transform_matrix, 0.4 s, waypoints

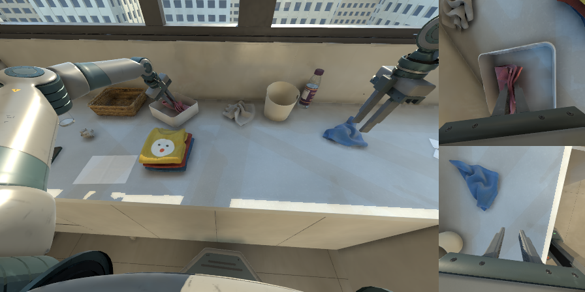R 577 -440 203, 0 0 -100, -100 0 0, 40. L 847 340 66, 38 -21 -90, -79 43 -44, 13. Base. Head 6 48. Camera 135 8 527, 67 7 -74, 10 -99 0
right matrix: 0.003 -1.000 -0.002 0.577 -1.000 -0.003 0.003 -0.440 -0.003 0.002 -1.000 0.203; gripper: 0.040
left matrix: -0.480 -0.791 0.379 0.847 -0.877 0.430 -0.213 0.340 0.006 -0.435 -0.900 0.066; gripper: 0.013
base: 0.000 0.000 0.000
head: 0.100 0.829

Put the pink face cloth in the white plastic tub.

right matrix: 0.003 -1.000 -0.002 0.578 -1.000 -0.003 0.003 -0.441 -0.003 0.002 -1.000 0.203
left matrix: -0.480 -0.792 0.378 0.844 -0.877 0.430 -0.213 0.342 0.006 -0.434 -0.901 0.062; gripper: 0.011
